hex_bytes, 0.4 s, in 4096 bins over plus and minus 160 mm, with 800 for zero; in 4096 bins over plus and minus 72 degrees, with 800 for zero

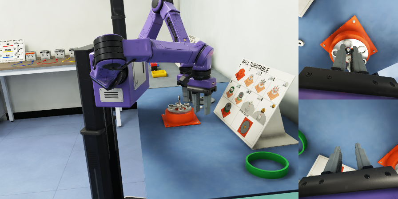R 170 373 1031, 0 100 0, -74 0 67, 34. L 153 415 1310, 0 100 0, -70 0 -72, 16. Base. Camera 1385, -2 30 96, 100 7 0

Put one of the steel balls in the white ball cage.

800800800800800800A2F7F58038FE800800800FFF800800800
